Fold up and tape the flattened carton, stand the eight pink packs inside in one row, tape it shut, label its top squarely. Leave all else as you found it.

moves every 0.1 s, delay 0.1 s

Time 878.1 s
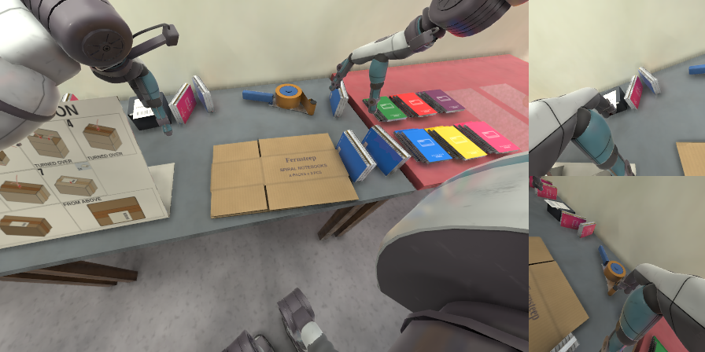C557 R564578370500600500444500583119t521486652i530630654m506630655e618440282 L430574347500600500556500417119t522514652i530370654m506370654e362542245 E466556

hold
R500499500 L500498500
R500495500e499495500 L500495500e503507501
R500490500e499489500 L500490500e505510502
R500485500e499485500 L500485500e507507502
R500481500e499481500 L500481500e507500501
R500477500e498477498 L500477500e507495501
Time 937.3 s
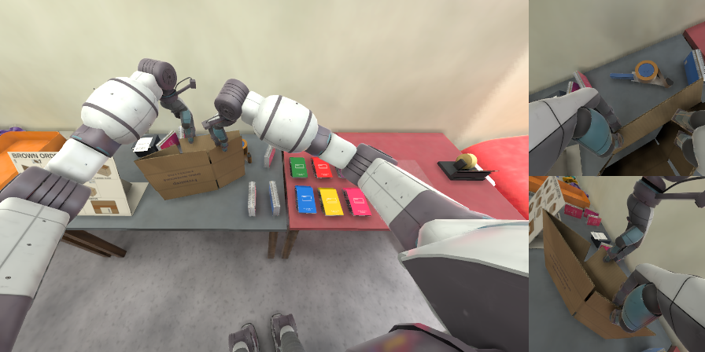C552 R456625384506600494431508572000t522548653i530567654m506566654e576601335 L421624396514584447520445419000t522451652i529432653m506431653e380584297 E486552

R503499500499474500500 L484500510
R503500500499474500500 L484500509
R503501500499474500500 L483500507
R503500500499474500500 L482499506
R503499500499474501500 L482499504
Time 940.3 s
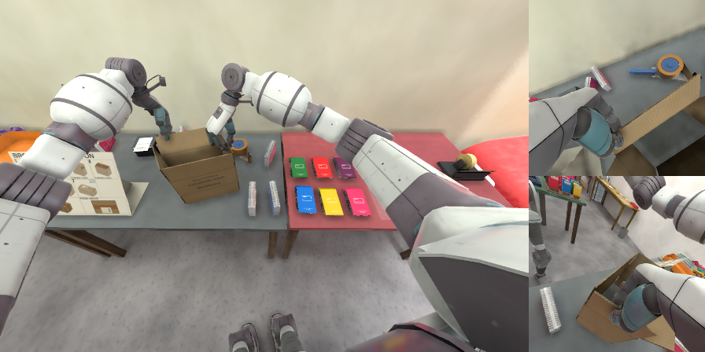C552 R459625385508600505416509447000t522548653i530567654m506566654e569586344 L396624400514584447521445419000t522451652i529433653m506432653e376579296 E486552

R499509500500518501500 L511510505
R499515499500511500500 L505516502
R499513498500505500500 L501513500
R499504500 L500504500
Lt499482493i500515493m501502499
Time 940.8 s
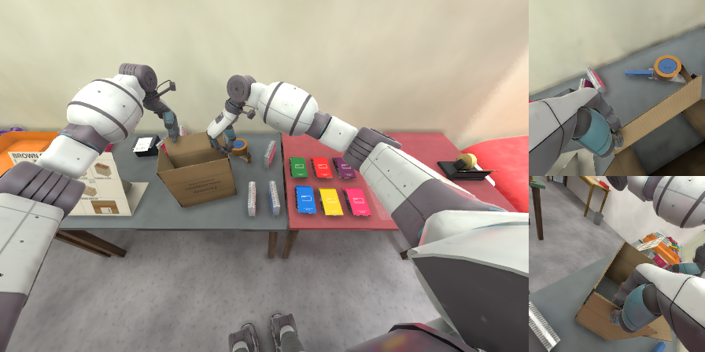C552 R459630384509600503405509471000t522548653i530566654m506566654e574591340 L400630402514584447521445419000t522451652i529433653m506432653e379581297 E486552

hold
hold
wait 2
L499499500
hold
hold
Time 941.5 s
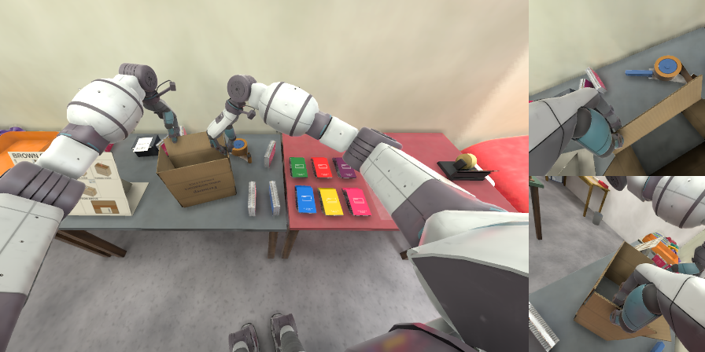C552 R459630384508600503405509471000t522548653i530566654m506566654e574591340 L400629402514584447521445419000t522451652i531433653m507432653e379581297 E486552

hold
L500499500t499485495i499510496m500501500
Lt497507503i500482502m499490502
Lt499543504i500443497m499451501
Lt499578490i503419484m499419488
Lt500581478i499430478m500422477
Lt500553476m500454477
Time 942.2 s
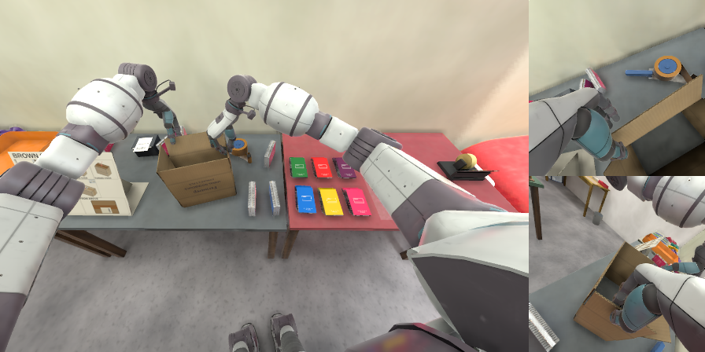C552 R459630384508600503405509471000t522548653i530566654m506566654e574591340 L400629402514584447521445419083t521488656i531382652m505387655e379581297 E486552

Lt500525483
Li500493495m500495495
hold
Lt500502498m500498499
Rt500510496i499493497m500497498 L500497500t500494507i500504504m500503504
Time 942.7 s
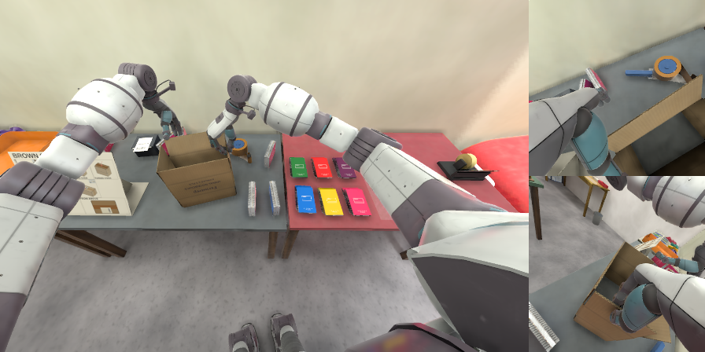C552 R459630384508600503405509471000t522548653i530566654m506566654e574591340 L400629402514584447520445419119t521543631i530341632m506341632e379581297 E486552

Rt500501500i500499500m500499500 L500491500t500489510i500508508m500507507
Rt500499500i500501500m500501500 L500486500i500511510m500510509
L500484500t500490506i500512510m500511510
Rt500500499i500501500m500501500 L500485500t500491505i500512509m500511509e496491501
Ri500501500m500502500 L499485500i500512508m500512508
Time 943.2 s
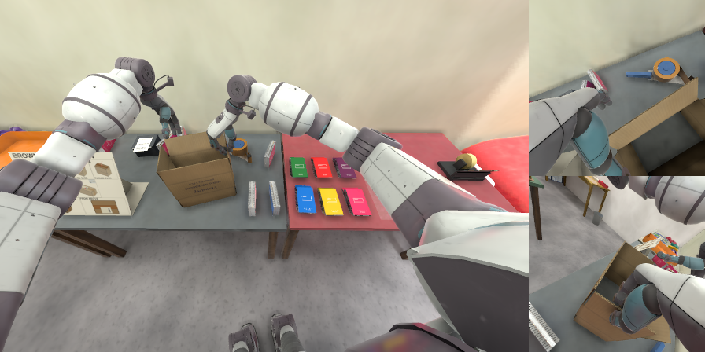C552 R459630384508600503405509471002t522546653i530568654m506567654e574591340 L400624402514584447520445419119t521533641i530351641m506350641e378579298 E486552

Rt500496500i500506500m500506500 L499486500i500511508m500512508
Rt500490500i500512500m500510500 L500484501t500497502i500511507m500511507
R500488500500501500500t500498501i500496501m500496501 L500482500t500498502i500506503m500506504
R500468500t500499500i500496500m500496500 L500480499501501500500t500496502i500506502m500505502
R502458502498505503500t500500501i500494499m500495500 L501482496504505498500t500493504m500503502
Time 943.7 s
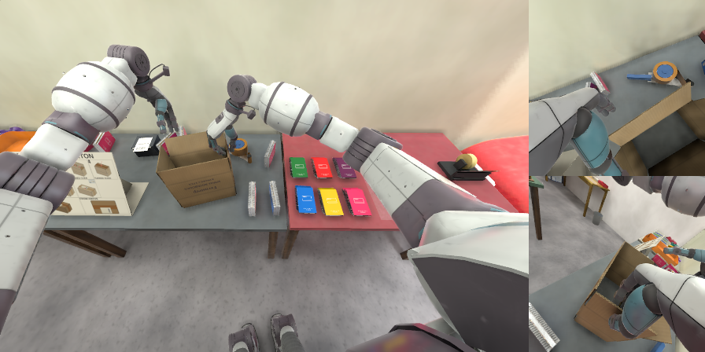C552 R459629383508600503404509472016t521539653i530576655m505574654e575591340 L400616402514584447520445419119t521524646i530368653m506366653e377575298 E486552

R504467503495512507500t500499500i500496499m500497500 L501489492509512496500t500493504
R506484503493518509500t500501500i500499500m501500500 L501497488513517494500
R506493504493519510500t501510498i500493498m500497499 L501498487515519492500t500496502i500499500m500501500
R507497505494519511500t500502500i500498500m500498500 L501496487515520492500t500496501i500502501m500502500
R507500504494520511500t500503500i500498500m500497500e527514484 L501498487515520492500t500498501i500499500m500501500
